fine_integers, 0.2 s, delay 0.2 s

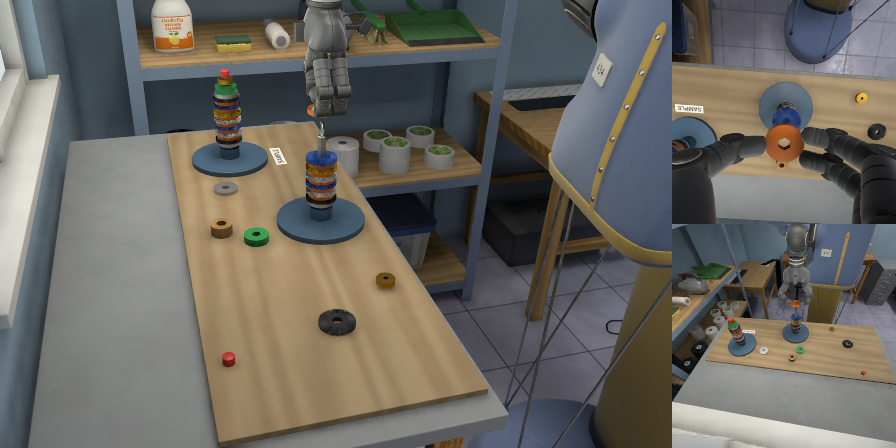R 615 -139 240, 1 0 -100, -17 99 0, 38, tips 0 -31 159, 15 29 160, -15 29 160. Base. Camera 731 975 668, -11 -85 -51, -99 12 2
61499,-13923,24024,-2603,31205,-13,3791,0,-3145,15907,1517,2877,16038,-1517,2913,16038,0,0,0

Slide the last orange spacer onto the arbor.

61323,-13673,23653,-2820,31273,183,2335,0,-2153,15492,1517,2128,15739,-1517,2115,15737,5,7,1
